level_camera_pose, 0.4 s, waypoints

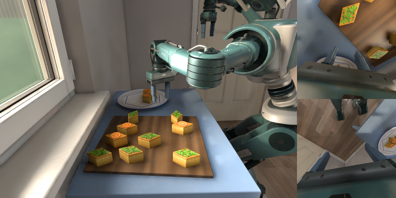R 337 95 1111, 0 100 0, -64 0 -77, 110. L 39 310 727, -1 100 0, -88 -1 -48, 54. Base. Camera 1163, -2 40 92, 100 5 0
R584524528500600500436500423110 L510578432499600500412499452054 B500500500

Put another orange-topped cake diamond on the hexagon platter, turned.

L526578396499600500444499417054
